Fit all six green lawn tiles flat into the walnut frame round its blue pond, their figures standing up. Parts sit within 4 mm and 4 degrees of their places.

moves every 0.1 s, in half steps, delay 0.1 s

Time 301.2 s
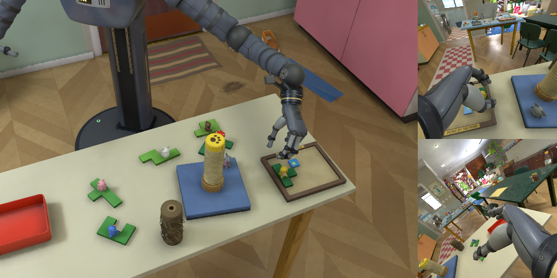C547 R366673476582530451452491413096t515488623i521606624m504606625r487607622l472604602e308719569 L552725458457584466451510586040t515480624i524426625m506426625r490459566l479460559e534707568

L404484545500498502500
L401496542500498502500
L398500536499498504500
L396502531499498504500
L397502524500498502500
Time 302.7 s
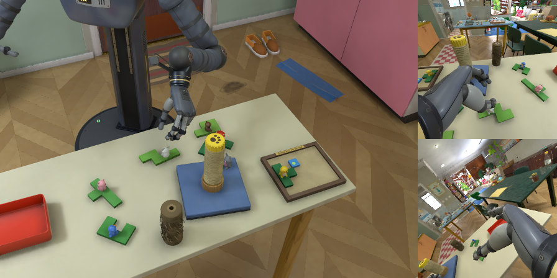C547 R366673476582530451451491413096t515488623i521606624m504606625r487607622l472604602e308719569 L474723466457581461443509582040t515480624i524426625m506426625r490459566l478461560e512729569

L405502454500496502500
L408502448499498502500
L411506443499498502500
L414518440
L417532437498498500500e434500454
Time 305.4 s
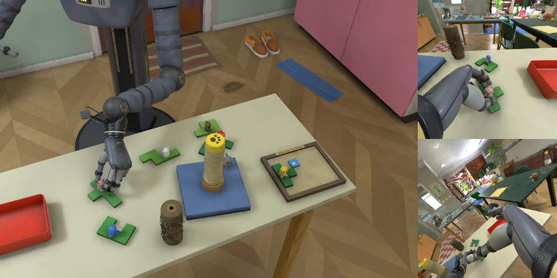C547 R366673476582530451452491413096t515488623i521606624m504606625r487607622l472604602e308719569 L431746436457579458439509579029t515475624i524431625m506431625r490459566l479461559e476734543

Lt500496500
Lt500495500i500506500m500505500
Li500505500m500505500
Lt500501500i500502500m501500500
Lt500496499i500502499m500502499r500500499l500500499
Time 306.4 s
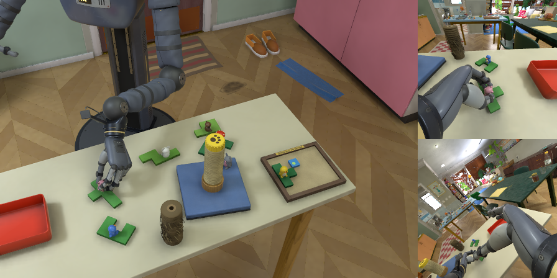C547 R366673476582530451452491413096t515488623i521606624m504606625r487607622l472604602e308719569 L431746436457579458439509579016t515468624i523439625m506437625r490460563l479461557e476734543

Lr500500497l500500498
Lm500505498r500500497l500500498
L500498500i499503499l500500498
L500492500t501492498r500499497l500499498
L503480503
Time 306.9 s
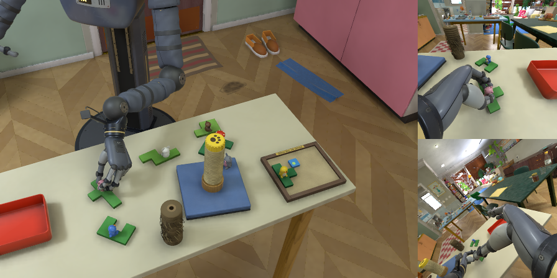C547 R366673476582530451452491413096t515488623i521606624m504606625r487607622l472604602e308719569 L431746436457579458439509579016t515469624i524439625m506437625r490460559l479460553e476734543

L512458516500496500500e514494497
L525438529500492500500r500499499l500499498
L540434548500488500500
L553442561502484500500
L564458569502480500500t501490497i500504499r499499499
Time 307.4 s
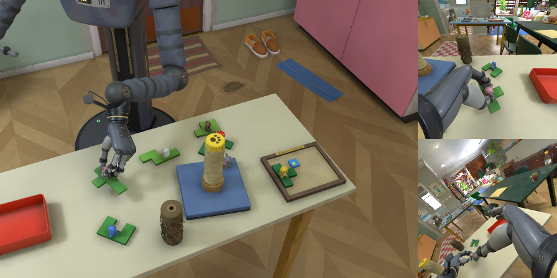C547 R366673476582530451452491413096t515488623i521606624m504606625r487607622l472604602e308719569 L436734442459579455435509575016t515469624i523439625m506437625r490458557l478458551e479734544

L571474574500478500500t501489497m500506498
L577490572500478500500t501488497i499505499e540514556
L580498570500478500500e543510560
L585500564500476500500m499507497e537508561
L586502560500474500500e533506560
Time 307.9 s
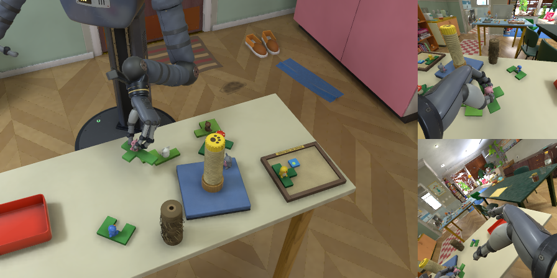C547 R366673476582530451452491413096t515488623i521606624m504606625r487607622l472604602e308719569 L456728461468579448421508561015t515468624i524439625m507437625r490457556l478458551e488738557

L587502554500474500500e532502556
L590502549502476500500
L590500543502476500500t501491498m500506498
L591500536500474500500t501490497
L593500529500474500500t501489496e525494537
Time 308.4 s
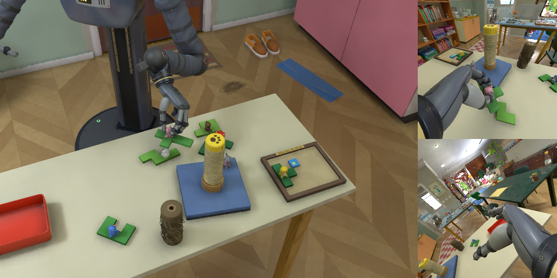C547 R366673476582530451452491413096t515488623i521606624m504606625r487607622l472604602e308719569 L480728475480579442409508542015t515468624i523439625m506437625r490457556l478458551e496738573

L594500523500476500500t501490497e526492531
L594500517500476500500t500491498i500504499e520492522
L595502511500476500500t500493498i500503499m500505498e516492515
L596500506500476500500e517492504
L597500502500474500500e516492496
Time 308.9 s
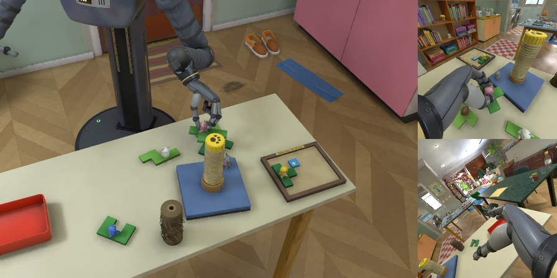C547 R366673476582530451452491413096t515488623i521606624m504606625r487607622l472604602e308719569 L509728480495579439402507518016t515469624i524439625m506437625r490457556l478458551e503736581

L599500493500474498500e515490486
L600500487500476498500e517490477
L601498483500476500500t501491498e519488469
L602498478500476500500t501489498i499504499m500506498e520486462
L600500472500476498500t501488497e521482456
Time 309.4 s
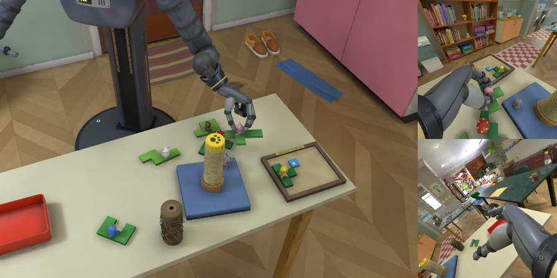C547 R366673476582530451452491413096t515488623i521606624m504606625r487607622l472604602e308719569 L534728478507579439400507497016t515469624i524439625m506437625r490457556l478458551e507734576

L597502469500476498500i499505498m500507497e520480452
L595500465500478500500t501488496i499506498m500508497e518476446
L586502463500480500500e516474447
L562504473500486498500e512480462
L533504484500492498500e508490480
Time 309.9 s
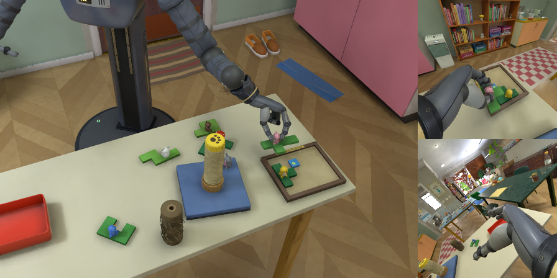C547 R366673476582530451452491413096t515488623i521606624m504606625r487607622l472604602e308719569 L561728469520579442403507476015t515468624i524439625m507437625r490457556l478458551e512728563

L511500493
Lt501492498i499504499m499506498
hold
hold
L500510500506498501500
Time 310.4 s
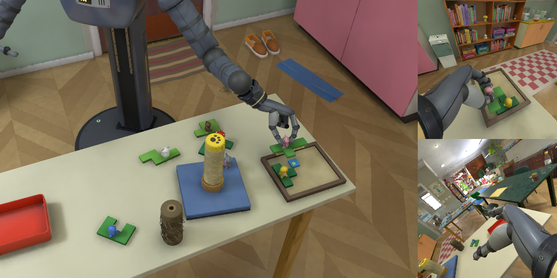C547 R366673476582530451452491413096t515488623i521606624m504606625r487607622l472604602e308719569 L566729467522579443404507473016t515469624i524439625m506437625r490457556l478458551e513726560

L500520500512494499500
L498528500
L498534499
L500534500
L500528502
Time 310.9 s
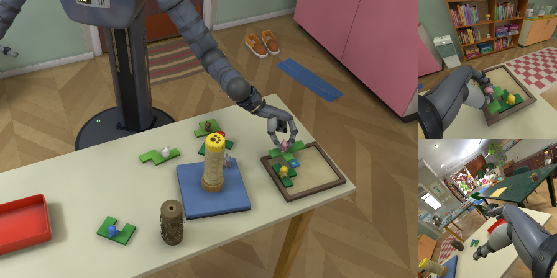C547 R366673476582530451452491413096t515488623i521606624m504606625r487607622l472604602e308719569 L565735467524582448405509471016t516469624i523439625m506438625r490457556l478458551e512727559

L500522502
L500518500
L498514500
L498512500
L500512500
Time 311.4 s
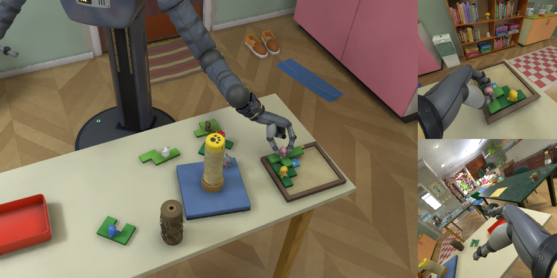C547 R366673476582530451452491413096t515488623i521606624m504606625r487607622l472604602e308719569 L565741468524582448405509471016t516469624i523439625m506438625r490457556l478458551e510728561

L500510500
L500508500
L500506500
L500504500
L500504502
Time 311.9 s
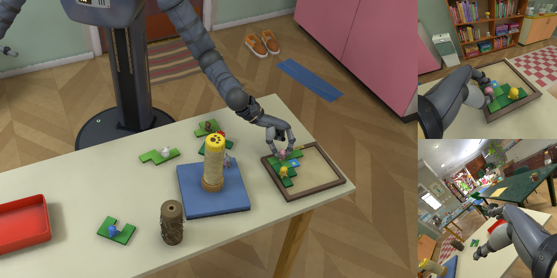C547 R366673476582530451452491413096t515488623i521606624m504606625r487607622l472604602e308719569 L565744467524582448405509471016t515469624i523439625m506438625r490457556l478458551e510729561

hold
Lt500491497i500503499
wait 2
Lt500495499i500501500m500503499
Lt500500501i499500500m500501500
Lt500502500i500498500m500498500
Lt500503500i500497500m500497500
Lt500504500i500496500m500496500
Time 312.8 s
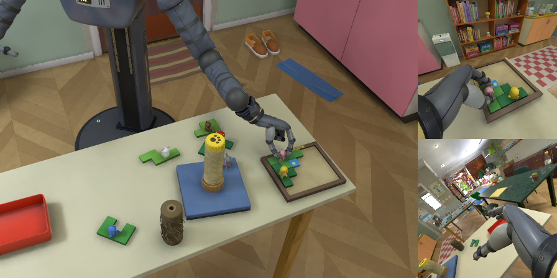C547 R366673476582530451452491413096t515488623i521606624m504606625r487607622l472604602e308719569 L565744468524582448405509471019t516471624i524438625m506436626r490457556l478458551e509729561

Lt500507500i500492500m500493500r500501502l500501501
Lt500505500i500493500r501503503l501502505
Lr500502506l500501504
Li500498500r500501504l501502504
Lr500500503l500501504
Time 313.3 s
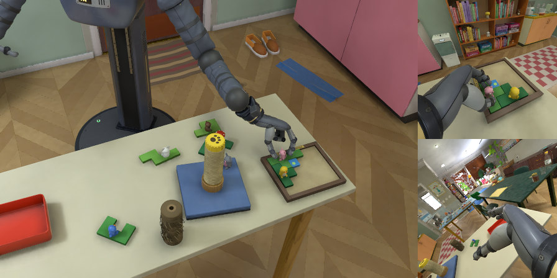C547 R366673476582530451452491413096t515488623i521606624m504606625r487607622l472604602e308719569 L566744468524582448405509471033t515477624i524430625m506429626r490460559l478460554e509729561

L500494498t500504500i500496500m500497500r500500502l501501504
L498488499r500500502l500499503
L496472501r500500502l501500502e510492498
L492454502t500501500r500500502e513488495
L479450509500502500500r500500502
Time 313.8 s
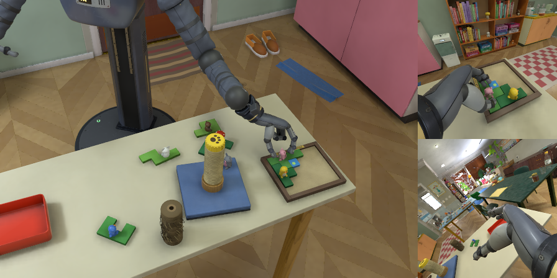C547 R366673476582530451452491413096t515488623i521606624m504606625r487607622l472604602e308719569 L565740468524582448405509471040t515481624i524426625m506426626r490460564l479461559e511728560

L456462523500504500500
L434478536500506500500
L420490543500506500500e479524542
L411498548500506500500e476526549
L409502550500508500500e473526550
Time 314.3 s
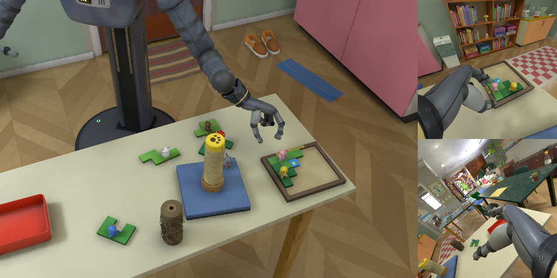C547 R366673476582530451452491413096t515488623i521606624m504606625r487607622l472604602e308719569 L552732474522582447404509475040t515481624i524425625m506426626r490460566l479461560e508731567

L409502550499508502500e470524548
L407500549499508502500e470520546
L407500549500508500500e469516544
L409502550500508500500e469514542
L411504548500508502500e468514540
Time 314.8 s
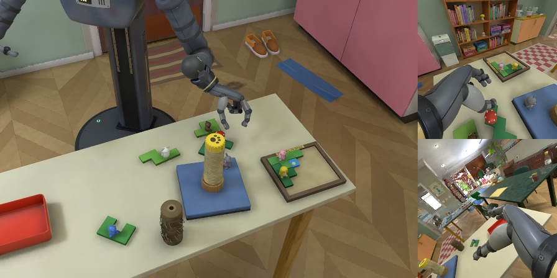C547 R366673476582530451452491413096t515488623i521606624m504606625r487607622l472604602e308719569 L526732488518581444402509481040t515481624i524425625m506426626r490460566l479461560e500737579

L416506544500506502500e470512538
L432506534498504500500e472508531
L458506522500504500500e472508521
L482504510e478508511
L495500503
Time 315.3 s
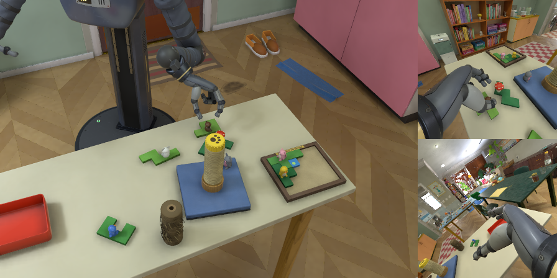C547 R366673476582530451452491413096t515488623i521606624m504606625r487607622l472604602e308719569 L507733498515581443401509487040t515481624i524425625m506426626r490460566l479461560e491740589

hold
hold
hold
L500512500498500500500
L500524500
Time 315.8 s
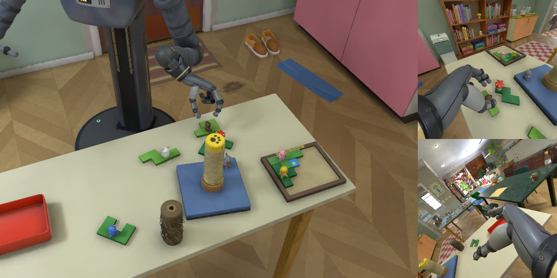C547 R366673476582530451452491413096t515488623i521606624m504606625r487607622l472604602e308719569 L506734499514581443401508487040t515481624i524425625m506426626r490460566l479461560e491740590

L502534500
L502540500m500501500
L502540501t500495500i500502500m500503499l500500499
L502534501t500497500i500503500m500504500l500499500e502496518
L502524501t500497500i500502500m500502500
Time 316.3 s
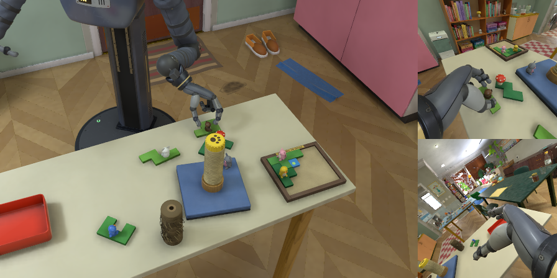C547 R366673476582530451452491413096t515488623i521606624m504606625r487607622l472604602e308719569 L507744499514581443401508487035t515478624i524427625m506429625r490460566l479461559e489740596

L502516500t500493499i499504499m500504499r500500499l500500499
Lt500499500i500501500m500501500r500500501l500501500
Lt500495499i500503500m500503499r500500499l500500499
Lt500498501i500505501m500504501r500500501l500500501
Li500510500
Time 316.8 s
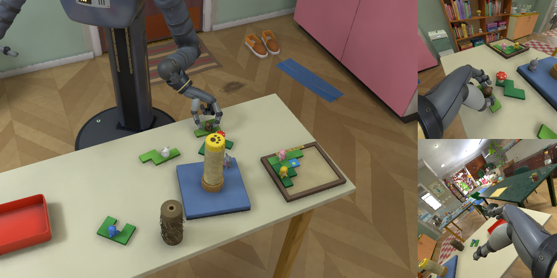C547 R366673476582530451452491413096t515488623i521606624m504606625r487607622l472604602e308719569 L507746499514581443401508487028t515474624i524430625m506432625r490460565l478461559e490740597

Lt500498500i500505500m500504500
Lt500495500i500505500m500505500
hold
Lt500499500i500501500m500501500
Lt500495498i500502499m500503498r500500499l501500499
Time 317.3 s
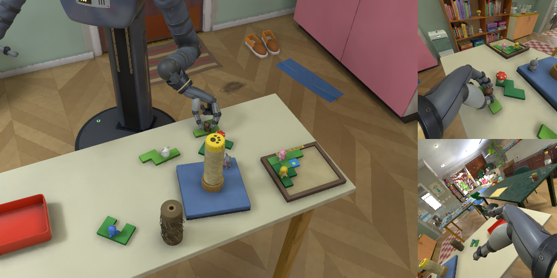C547 R366673476582530451452491413096t515488623i521606624m504606625r487607622l472604602e308719569 L507746499514581443401508487018t516471625i524439626m506436626r490460566l478461560e490740597

Lt500490496i499504498m500505497r500500497l501500497
Lt500488496i499505498m500506497
Lr500500497l501500497
Lt500489497m500507497r500500497l501500497
Lr500500497
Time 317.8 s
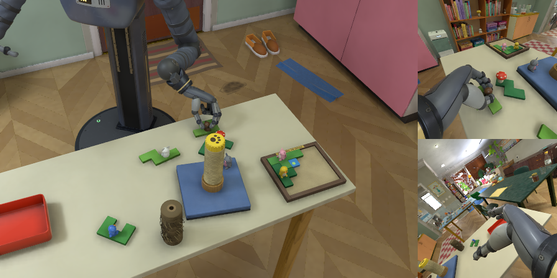C547 R366673476582530451452491413096t515488623i521606624m504606625r487607622l472604602e308719569 L507746499514581443401508487015t516469624i523441624m506436625r490460563l479461556e490740597

Lr500500497l500500498
Lr500500497l500500498
L500492500
L500480500r500499498l500499498
L502456500
L507434494e513502458
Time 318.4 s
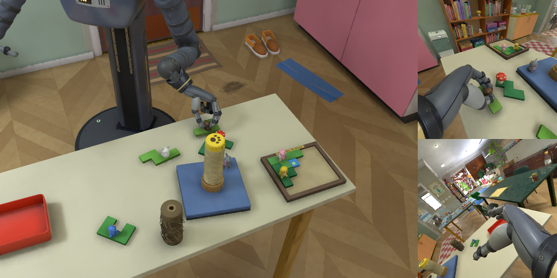C547 R366673476582530451452491413096t515488623i521606624m504606625r487607622l472604602e308719569 L507744499514581443401508487015t516469624i523441624m506437625r491460558l479461553e490740596

L524422480r499499499l500499499e525498432
L543426463e532494418
L561444447e535488420
L576464437r500499499l500499499e535482430
L581482434e533478441
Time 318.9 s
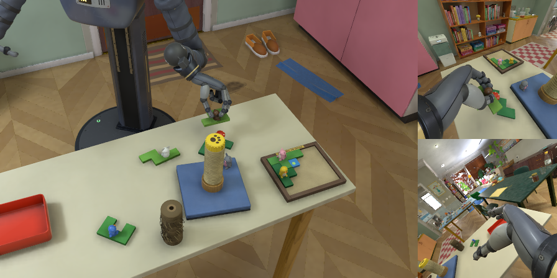C547 R366673476582530451451491413096t515488623i521606624m504606625r487607622l472604602e308719569 L516726491514581443401508487015t516469624i523441624m506437625r490459557l478459551e496739579

L583494431502498500500e531478450
L584500431r500498499e529476450
L584500431500500498500e530474452
L584502431e530472452
L582500429500500498500e527468448
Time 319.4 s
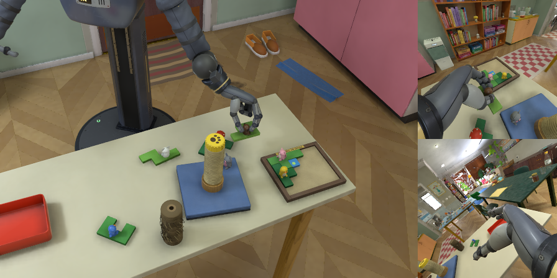C547 R366673476582530451451491413096t515488623i521606624m504606625r487607622l472604602e308719569 L539724472515582444401508486015t516469624i523441624m506437625r490457556l478458551e505732564

L582500429e526464447
L582502429500498498500e524460445
L583506431e522456444
L583508431e520452444
L579516434500500498500
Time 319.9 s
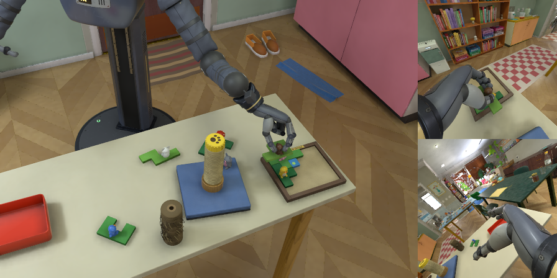C547 R366673476582530451451491413096t515488623i521606624m504606625r487607622l472604602e308719569 L564725451515582444401509486015t516469624i523441624m506437625r490457556l478458551e513719545

L570524440
L548524458
L526516478
L510508491
hold
